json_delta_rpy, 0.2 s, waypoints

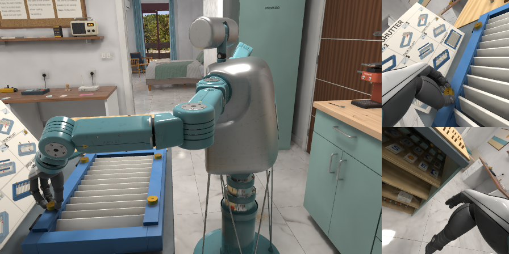R 261 -395 795, -8 0 -100, 100 0 -8, 96, tips 15 -12 123, 21 106 124, 4 106 125. L 397 645 949, -1 0 -100, -98 20 1, 18, tips 16 -30 124, 21 -63 126, 4 -63 125. Base. Camera -103 1096 1340, 27 -90 -33, -96 -28 -2

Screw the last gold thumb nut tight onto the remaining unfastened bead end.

{"right": {"position": {"x": 0.1, "y": 0.2, "z": 0.5}, "rotation": {"roll": -0.1, "pitch": 0.2, "yaw": 0.0}}, "left": {"position": {"x": 1.3, "y": 0.6, "z": 0.6}, "rotation": {"roll": 0.0, "pitch": -0.5, "yaw": -30.1}, "grip": 0.20, "thumb": {"thumb_x": 0.2, "thumb_y": 1.3, "thumb_z": 0.1}, "index": {"index_x": 0.0, "index_y": -1.3, "index_z": 0.1}, "middle": {"middle_x": -0.2, "middle_y": -1.1, "middle_z": 0.2}}, "base": {"forward": 0.2, "left": -0.7, "turn_left": 0.0}}
